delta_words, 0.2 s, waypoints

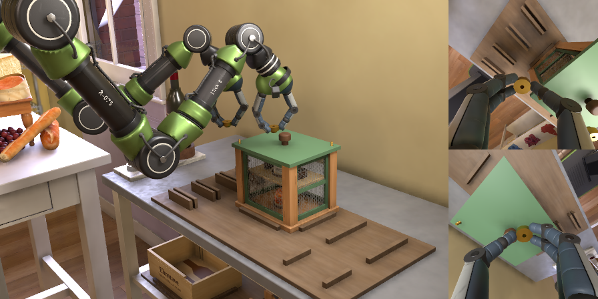R 103 425 1337, -1 100 10, -100 -1 -5, 19, tips 0 -19 144, 12 18 146, -12 18 146. L -16 443 1454, -1 100 0, 97 1 -23, 19, tips 0 19 145, 12 -17 146, -12 -18 146. Base. Camera 688, -2 34 94, 100 6 0

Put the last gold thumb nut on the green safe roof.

R right 83 down 9 near 1 ccw 6 tipright 1 close 15t500506498i500495498m500495499 L right 28 down 4 near 50 tipaway 0 close 15t500493498i500506498m500507497 B500500500
